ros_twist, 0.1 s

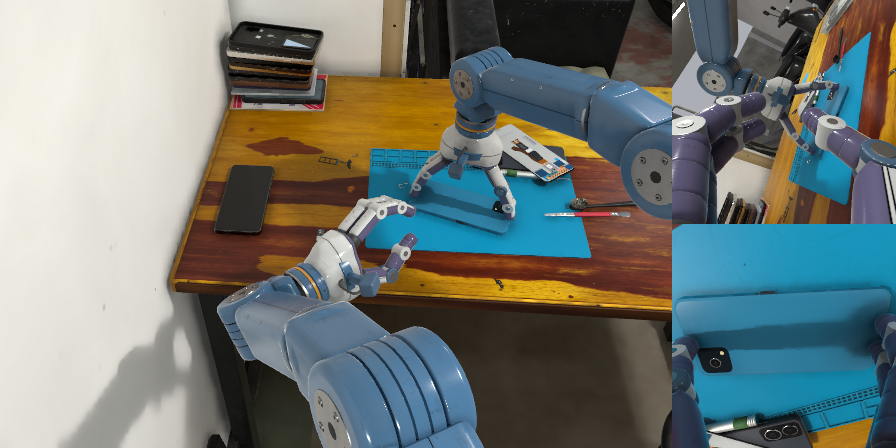R 704 -340 782, 0 0 -100, 90 43 0, 126, tips 0 -79 143, 12 78 144, -12 78 144. L 638 -129 908, -1 -100 0, -38 0 -93, 29, tips 0 24 146, 12 -22 147, -12 -22 146. Camera 220 331 1533, 54 -45 -71, -65 -76 -1

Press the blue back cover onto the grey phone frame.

right_twist: {linear: {x: -0.001, y: -0.003, z: -0.023}, angular: {x: 0.00, y: 0.00, z: 0.00}}
right_gripper: {position: 0.094}
right_thumb: {thumb_x: 0.000, thumb_y: 0.036, thumb_z: 0.004}
right_index: {index_x: 0.000, index_y: -0.027, index_z: 0.005}
right_middle: {middle_x: 0.000, middle_y: -0.026, middle_z: 0.004}
left_twist: {linear: {x: 0.000, y: 0.000, z: 0.000}, angular: {x: 0.00, y: 0.00, z: 0.00}}
left_gripper: {position: 0.029}
left_thumb: {thumb_x: 0.000, thumb_y: 0.000, thumb_z: 0.000}
left_index: {index_x: 0.000, index_y: 0.000, index_z: 0.000}
left_middle: {middle_x: 0.000, middle_y: 0.000, middle_z: 0.000}
